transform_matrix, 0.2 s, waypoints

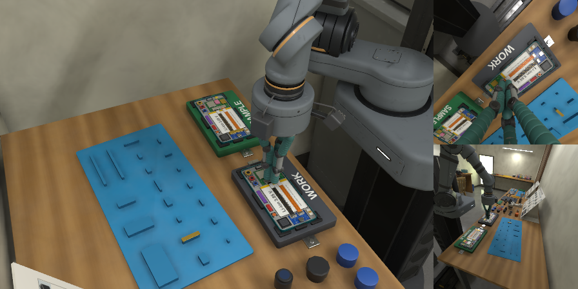R 359 37 42, 0 0 -100, 1 100 0, 2. Base. Camera 698 519 648, -31 -67 -67, -91 42 0
matrix: -1.000 0.013 0.000 0.359 0.013 1.000 -0.005 0.037 0.000 -0.005 -1.000 0.042; gripper: 0.002
base: 0.000 0.000 0.000

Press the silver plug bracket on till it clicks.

matrix: -1.000 0.013 -0.001 0.362 0.013 1.000 -0.005 0.037 0.001 -0.005 -1.000 0.051; gripper: 0.000
